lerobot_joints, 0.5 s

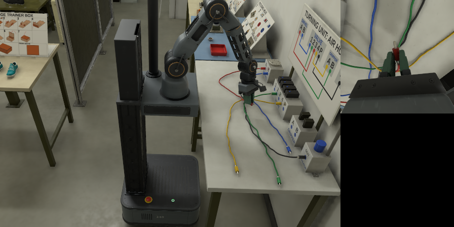R joints -3 24 128 -37 22 85, 443 -25 944, 19 -22 -96, -75 -66 1, 14. Torso joints 568. Base. Camera 38 -1249 1843, 0 77 -63, 100 2 3
{"j1.pos": -2.5, "j2.pos": 23.6, "j3.pos": 128.3, "j4.pos": -37.1, "j5.pos": 21.9, "j6.pos": 84.8, "grip.pos": 14, "t1.pos": 568.1, "forward.pos": 0.0, "left.pos": 0.0, "turn_left.pos": 0.0}

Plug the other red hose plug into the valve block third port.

{"j1.pos": -5.5, "j2.pos": 27.3, "j3.pos": 121.2, "j4.pos": -27.0, "j5.pos": 19.6, "j6.pos": 57.3, "grip.pos": 0, "t1.pos": 568.1, "forward.pos": 0.1, "left.pos": 0.0, "turn_left.pos": 0.0}
